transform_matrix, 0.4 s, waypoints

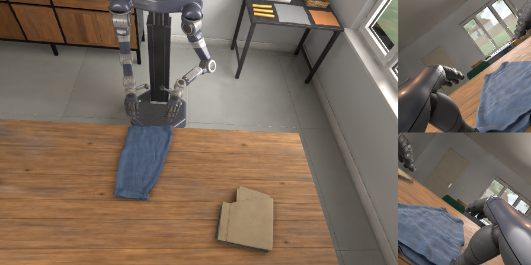R 590 -87 855, 71 15 -69, 67 14 73, 96, tips 15 -12 123, 21 106 124, 4 106 125, -13 106 121, -28 105 102. L 591 96 854, 71 -16 -68, -67 13 -73, 96, tips 15 12 123, 21 -106 124, 4 -106 125, -12 -107 121, -28 -104 102. Base. Camera 1535 119 2044, -58 11 -81, 2 99 12
right matrix: -0.209 0.673 0.710 0.590 0.978 0.141 0.154 -0.087 0.004 0.726 -0.687 0.855; gripper: 0.096; thumb: 0.015 -0.012 0.123; index: 0.021 0.106 0.124; middle: 0.004 0.106 0.125; ring: -0.013 0.106 0.121; little: -0.028 0.105 0.102
left matrix: -0.207 -0.669 0.714 0.591 -0.978 0.135 -0.157 0.096 0.009 -0.731 -0.682 0.854; gripper: 0.096; thumb: 0.015 0.012 0.123; index: 0.021 -0.106 0.124; middle: 0.004 -0.106 0.125; ring: -0.012 -0.107 0.121; little: -0.028 -0.104 0.102
base: 0.000 0.000 0.000

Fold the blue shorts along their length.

right matrix: -0.209 0.653 0.728 0.590 0.978 0.137 0.157 -0.087 0.003 0.744 -0.668 0.793; index: 0.021 0.106 0.125; little: -0.028 0.104 0.102
left matrix: -0.205 -0.654 0.729 0.590 -0.979 0.137 -0.152 0.093 -0.001 -0.744 -0.668 0.793; little: -0.028 -0.105 0.102
